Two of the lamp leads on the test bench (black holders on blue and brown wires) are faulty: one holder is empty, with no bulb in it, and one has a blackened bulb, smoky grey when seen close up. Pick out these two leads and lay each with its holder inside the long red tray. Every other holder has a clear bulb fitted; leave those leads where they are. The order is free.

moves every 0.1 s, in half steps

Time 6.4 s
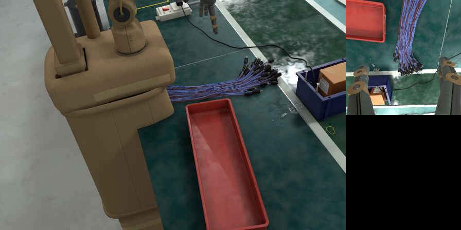C544 R508660526500600500475500597106t500437622i510562623m490562623e460581521

R502500499
hold
R503504498500508500500t500505500i500495500m500495500
R509512495500522500500t500510500i500490500m500490500
R515522493500536500500t500512500i500489500m500489500
R518530494500550500500t500510499i500490499m500490499
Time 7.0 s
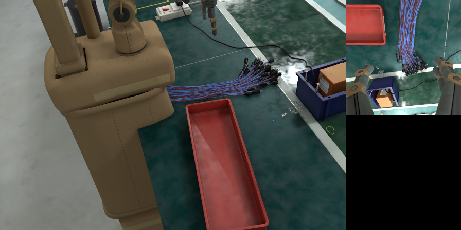C544 R509662525500600500490500599093t500445623i510553624m490553624e462582521

R521532494500558500500t500508499i500490499m500490499
R522534493500564500500t500506500i500489500m500489500
R524536492502566499500t500505500i500488500m500488500
R524538492502568499500t500506500i500494500m500494500
R524538492500568500500t500507500i500495500m500495500
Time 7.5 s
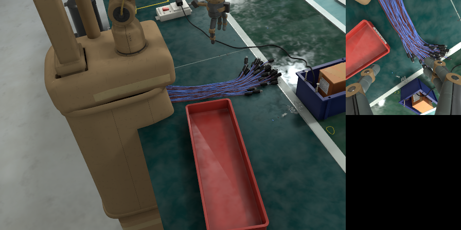C544 R514671524500600500542500591070t500454622i510539623m490539623e471587521

R522538493499566498500t500508500i500496500m500496500
R522536493499566498500t500501500i500498500m500498500
R522536493502568499500t500508500i500490499m500490499
R524536492502568499500t500501500i500498500m500498500
R524536492499568498500t500503500
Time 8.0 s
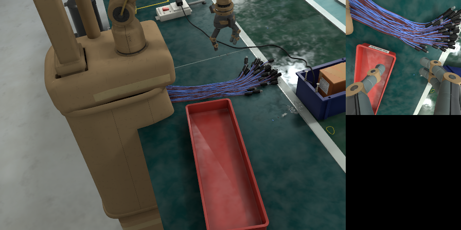C544 R521682522499600500591500541053t500464622i510532623m490532623e479593520

R522538493499568498500t500501500
R522538493500568500500
R524538492502566499500i500501500m500501500
R524538492500566497500
R522538493499568498500
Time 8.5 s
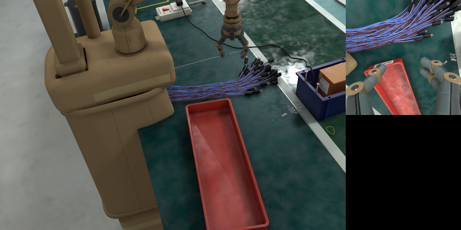C544 R527693520500600500598500479054t500465622i510534623m490534623e486602519

R524538492500568500500
R525540490502568499500
R525542493500568497500
R525544493499566498500
R527544492499566498500
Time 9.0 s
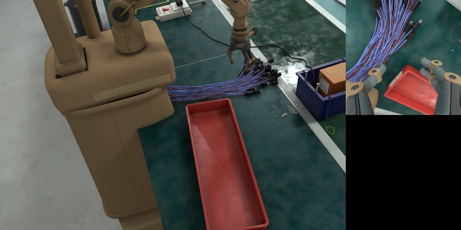C544 R533705518500600500565500424055t500465622i510534623m490534623e492614518

R528544491500566497500
R528546491500566497500
R525544490500562497500
R524538492500556497500
R521532494500546497500
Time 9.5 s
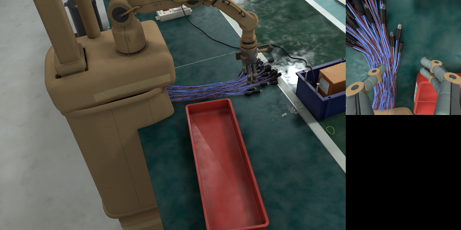C544 R540715516500600500517500401055t500465622i510534623m490534623e496630517

R515524496500534497500
R510516497499522496500
R505508496500510497500
hold
hold
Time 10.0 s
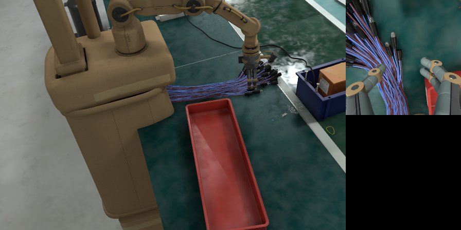C544 R543720516502600500493500400055t500465622i510534623m490534623e496635517

hold
hold
R503502500499498498500
R511512501496494495500
R520524500494490492500
R524532499492488486500
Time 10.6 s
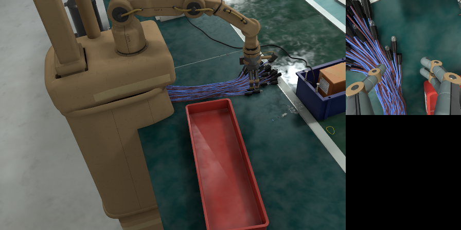C544 R545723516506600497498498400055t500465622i510534623m490534623e496639518

R527534499491488482500
R526530500491490482500
R521524501492492483500
R514518499493492488500
R509512498497496492500
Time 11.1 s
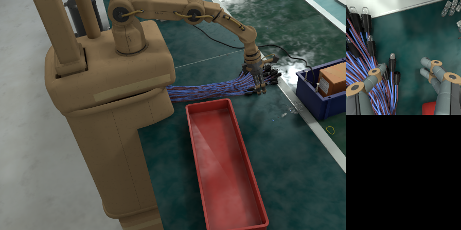C544 R551730516520597491506489401055t500465622i510534623m490534623e495645520

R504506499499498496500
hold
R502500499
hold
hold
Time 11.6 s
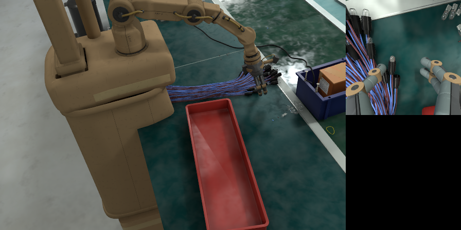C544 R552731516522597490507489401055t500465622i510534623m490534623e495645520

hold
hold
R500500497
hold
hold
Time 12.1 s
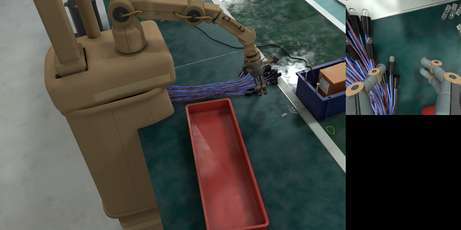C544 R552731516522597490507489401055t500465622i510534623m490534623e495645520

hold
hold
hold
R502502499499500498500
R502508499
R502512499500498497500
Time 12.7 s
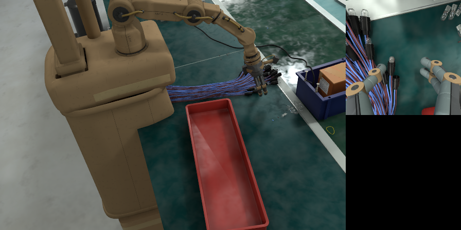C544 R552732516523597490507488401055t500465622i510534623m490534623e495646520

R502510499
R500510497500500497500
R502512499500500497500
R500512500500500497500
R500512500500500497500
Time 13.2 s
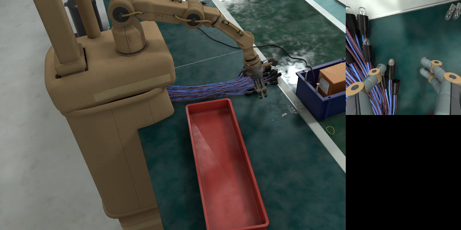C544 R552735516526596490507488401055t500465622i510534623m490534623e495648520

R499512498500500497500
R500510497499500496500
R502510499
R500512500500500497500
hold
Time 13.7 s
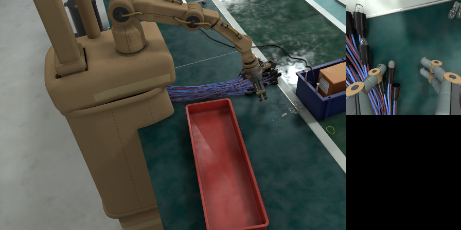C544 R552737516529595490507488401054t500465622i510534623m490534623e494650520

R499504498
hold
hold
hold
Rt500502500i500498500m500498500
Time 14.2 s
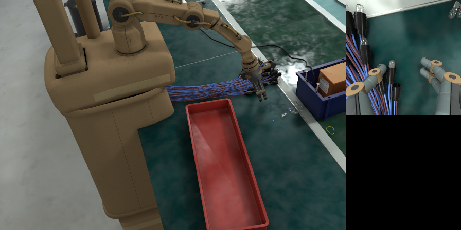C544 R552737516529595490506488401054t500465622i510534623m490534623e494650520

R498504497t500507500i500495500m500495500
R496504498t500512498i500491499m500491499
R496504498t500513498i500491499m500491499
R496504498t500516497i500488498m500488498
Rt500511498i500490499m500490499
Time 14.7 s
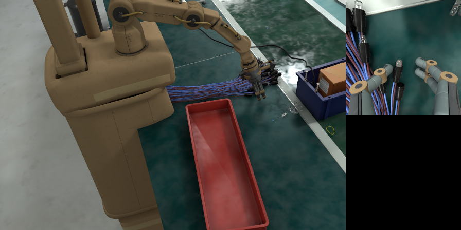C544 R551738516529595490506488401031t500478620i510524622m490524622e494649520

R497500500t500511497i500490498m500489498
R497500500t500507499i500493499m500493499
R496502498t500494503i500503502m500503502
Rt500494504i500502502m500503502
R499500498t500496503m500502502
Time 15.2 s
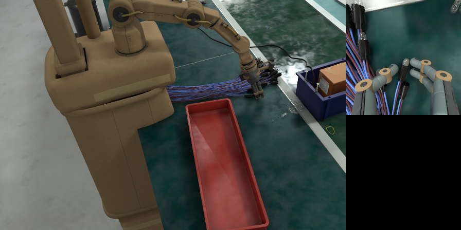C544 R550738516529595490506488401019t500484620i510518622m490518622e495648520

R497502500t500503500i500497500m500496500
R497506500t500509497i500492498m500492498
R496510498t500513495i500488496m500488496
Rt500512495m500489496
R497508500500500500500t500507498i500493498m500492498
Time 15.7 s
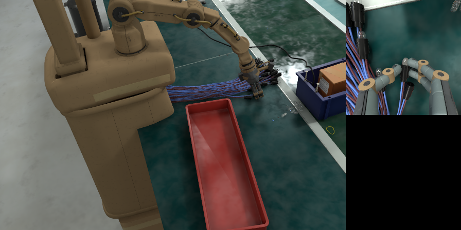C544 R550739516529595490507488401008t500490619i510513621m490513621e495648520

Rt500507498i500493498m500491498
Rt500508497i500492498
Rt500509496i500491497m500490497
Rm500489497
Ri500491497
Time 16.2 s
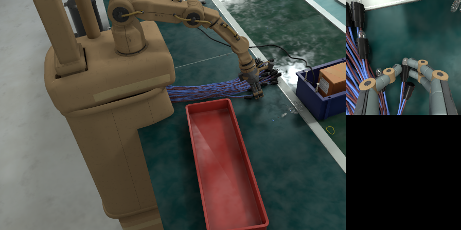C544 R550738516529595490507487401008t500491619i510513622m490513621e495648520

hold
R497502500501500502500
R498492501501500504500
R500476500501500507500
R502458499502500509500t500505498i500494498m500493498
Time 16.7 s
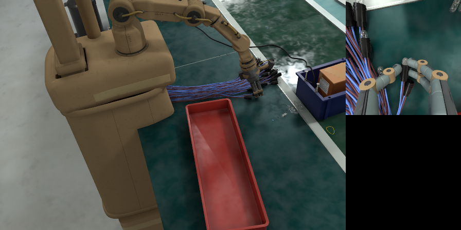C544 R549736516527596490507487401007t500491620i510512622m490513622e495646520

R502452499501500512500
R502456499500500510500t500506498
R500470497t500508497i500493497m500492497
R499486498500500503500t500507498i500494498m500493498
hold
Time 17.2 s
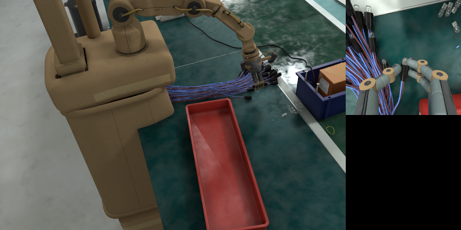C544 R549727516521597490508488401008t500490620i510512622m490512622e496638520

hold
Rt500508497i500493498m500492497
hold
R502500499
R500486497501502502500
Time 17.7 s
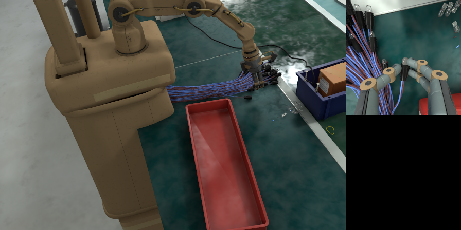C544 R549727516520597490508488401008t500490621i510512622m490513623e496639520

R500468497501502504500
R499448496501504507500
R499432496502506509500
R498418494502506509500t500509496i500492497m500490496
R498404491501506507500t500511495i500491497m500489496
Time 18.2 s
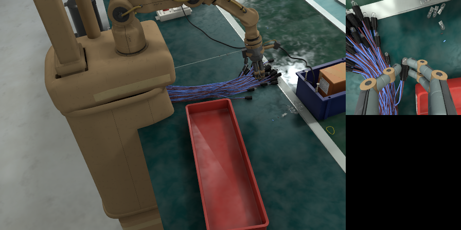C544 R549714515515598491505490401008t500490621i510512622m490513623e496627520

R497396492501508504500t500512494i500490496m500488495
R497394492501508504500
R495394491501508504500t500512494
R494394489501510502500
R489400476501516502500
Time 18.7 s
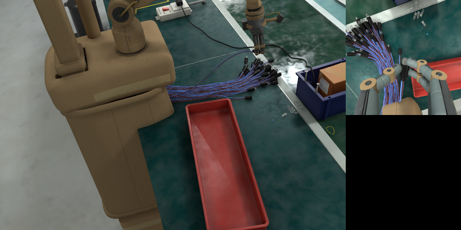C544 R548682513511599491497491400007t500491620i510512622m490512623e491610518

R481406459502522503500
R470424442502528503500
R462444428504532505500
R459466418504536505500
R458486414504538505500
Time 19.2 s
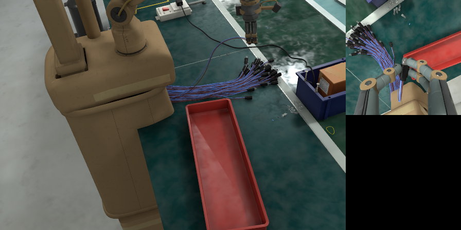C544 R539664497507599492471494404007t500491620i510512622m490512623e484599511

R456506415502538503500
R456518415502538503500
R456532415502538503500
R458546416503536500500
R458558421503534500500
